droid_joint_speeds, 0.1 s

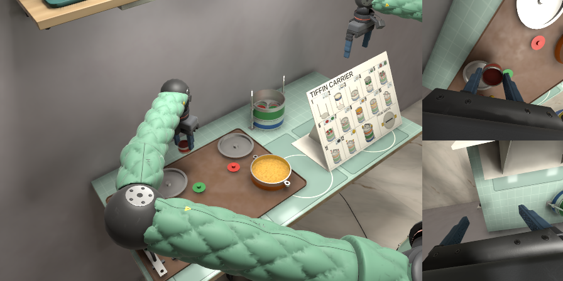R joints 111 70 -99 100 -81 100 -149, 732 -520 241, 0 0 -100, 1 100 0, 110. L joints 112 44 -114 94 -75 81 -24, 844 263 148, 0 0 -100, -93 -36 0, 46. Torso joints 539. Base. Camera 66 690 946, 61 -42 -67, -62 -78 -8

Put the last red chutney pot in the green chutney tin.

[0.00, 0.00, 0.00, 0.00, 0.00, 0.00, 0.00, 0.00, 0.06, -0.33, 0.02, -0.05, 0.14, -0.01, 0.01, 0.67, -0.001, 0.000, 0.000, 0.00]
